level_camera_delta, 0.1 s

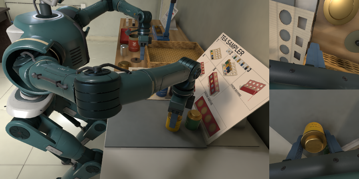R 170 468 465, 0 100 -1, 42 1 91, 50. L 63 445 909, 0 97 -25, -2 25 97, 0. Base. Camera 519, 3 59 81, 100 -5 0

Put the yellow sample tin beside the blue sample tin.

R496483504500500500490 L500500500500500500501 B500500500
